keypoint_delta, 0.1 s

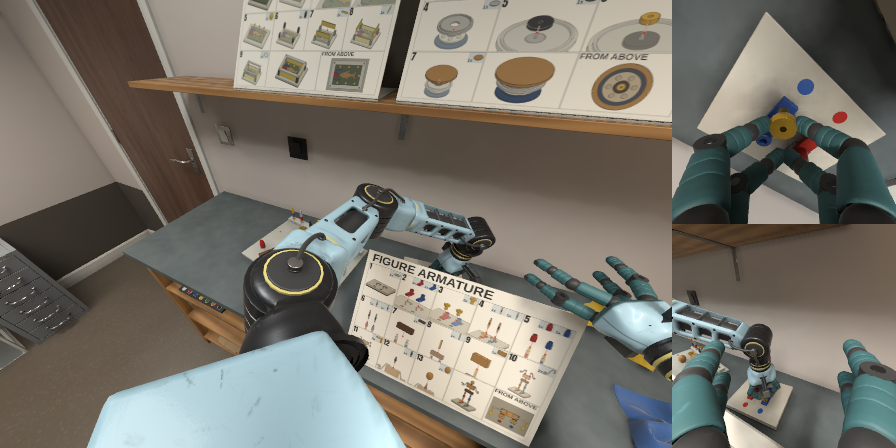R 427 318 262, -4 8 100, 100 0 4, 112, tips 19 -66 131, 19 66 131, -19 66 131, -19 -66 131. L 343 590 472, -5 98 19, -94 2 -34, 19, tips 19 17 130, 19 -19 130, -19 -5 130, -19 5 130. Base. Head 72 38. Camera 656, 0 62 78, 100 0 0

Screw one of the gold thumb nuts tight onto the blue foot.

R500500500t500500500i500500500m500500500r500500500 L499500500520500509493501493t499479491i502534480m500530478r500470478 B500500500
